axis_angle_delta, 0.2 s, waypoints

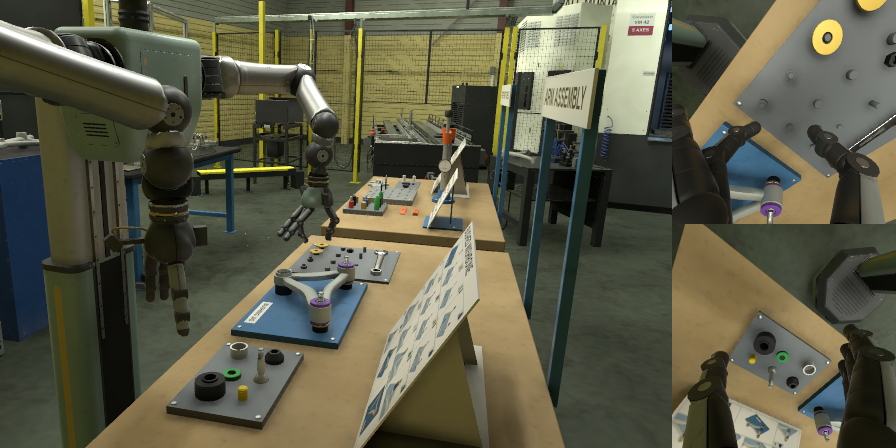R 374 -370 149, -1 0 -100, -71 71 1, 126, tips 0 -75 145, 23 74 147, 0 74 147, -23 74 147. L 380 329 91, -1 0 -100, 71 70 0, 54, tips 0 37 145, 23 -102 130, 0 -34 147, -23 -102 129. Base. Camera 857 -1073 499, -28 93 -24, 96 29 3

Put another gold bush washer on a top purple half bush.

right position: 0.0 0.0 0.0; rotation: -0.72 -0.54 -0.43 0.3; index: 0.0 0.0 0.0; middle: 0.0 0.0 0.0; ring: 0.0 0.0 0.0
left position: -1.5 4.8 0.0; rotation: 0.65 -0.64 0.40 1.2; gripper: 5.3; thumb: 0.0 -0.1 0.0; index: 0.0 0.1 0.1; middle: 0.0 0.0 0.0; ring: 0.0 -0.2 -0.1
base: 0.1 -0.1 0.0
